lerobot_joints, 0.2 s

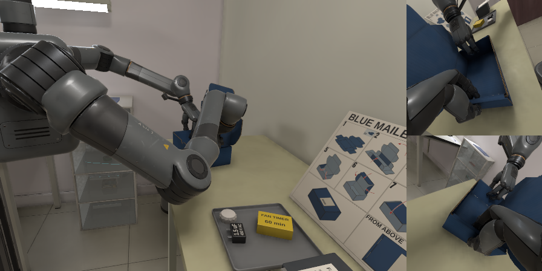R joints 40 28 -34 96 66 -82 -31, 565 -29 47, -1 -7 -100, 15 99 -7, 5, tips 17 35 123, 24 56 125, 6 57 122, -14 42 56. L joints 73 66 -90 77 -50 50 114, 592 188 58, -3 9 -100, -29 95 10, 17, tips 16 -30 122, 24 -57 124, 6 -68 126, -13 -41 60. Torso joints 623. Base. Camera 73 -711 407, 52 79 -32, 84 -53 4
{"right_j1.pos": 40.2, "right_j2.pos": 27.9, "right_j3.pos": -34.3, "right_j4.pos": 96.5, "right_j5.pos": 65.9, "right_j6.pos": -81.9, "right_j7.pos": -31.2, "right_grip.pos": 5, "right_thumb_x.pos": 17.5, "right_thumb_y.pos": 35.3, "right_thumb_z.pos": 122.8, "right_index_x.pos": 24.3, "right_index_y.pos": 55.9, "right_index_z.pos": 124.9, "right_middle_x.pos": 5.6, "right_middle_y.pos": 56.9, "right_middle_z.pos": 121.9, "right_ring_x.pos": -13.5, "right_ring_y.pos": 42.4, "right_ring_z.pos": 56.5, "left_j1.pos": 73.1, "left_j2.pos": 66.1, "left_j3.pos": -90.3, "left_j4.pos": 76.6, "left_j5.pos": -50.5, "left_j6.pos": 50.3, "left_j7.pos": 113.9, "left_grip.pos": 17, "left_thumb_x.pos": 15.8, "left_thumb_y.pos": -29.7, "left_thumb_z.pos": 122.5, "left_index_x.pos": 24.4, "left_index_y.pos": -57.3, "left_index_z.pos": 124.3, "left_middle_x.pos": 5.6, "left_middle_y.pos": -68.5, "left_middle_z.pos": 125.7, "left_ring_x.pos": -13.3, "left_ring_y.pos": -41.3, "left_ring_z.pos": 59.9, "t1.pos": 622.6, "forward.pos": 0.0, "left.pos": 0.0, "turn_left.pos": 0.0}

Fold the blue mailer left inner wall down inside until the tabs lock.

{"right_j1.pos": 39.9, "right_j2.pos": 28.0, "right_j3.pos": -34.5, "right_j4.pos": 96.3, "right_j5.pos": 65.5, "right_j6.pos": -81.9, "right_j7.pos": -31.1, "right_grip.pos": 0, "right_thumb_x.pos": 20.5, "right_thumb_y.pos": 47.3, "right_thumb_z.pos": 118.8, "right_index_x.pos": 23.2, "right_index_y.pos": 44.5, "right_index_z.pos": 120.6, "right_middle_x.pos": 5.6, "right_middle_y.pos": 50.9, "right_middle_z.pos": 118.9, "right_ring_x.pos": -13.3, "right_ring_y.pos": 41.7, "right_ring_z.pos": 56.9, "left_j1.pos": 71.5, "left_j2.pos": 67.1, "left_j3.pos": -89.0, "left_j4.pos": 77.2, "left_j5.pos": -49.1, "left_j6.pos": 49.1, "left_j7.pos": 112.0, "left_grip.pos": 2, "left_thumb_x.pos": 20.8, "left_thumb_y.pos": -49.6, "left_thumb_z.pos": 115.5, "left_index_x.pos": 23.5, "left_index_y.pos": -45.8, "left_index_z.pos": 119.6, "left_middle_x.pos": 5.6, "left_middle_y.pos": -51.4, "left_middle_z.pos": 118.6, "left_ring_x.pos": -13.3, "left_ring_y.pos": -42.3, "left_ring_z.pos": 58.9, "t1.pos": 622.3, "forward.pos": 0.0, "left.pos": 0.0, "turn_left.pos": 0.0}
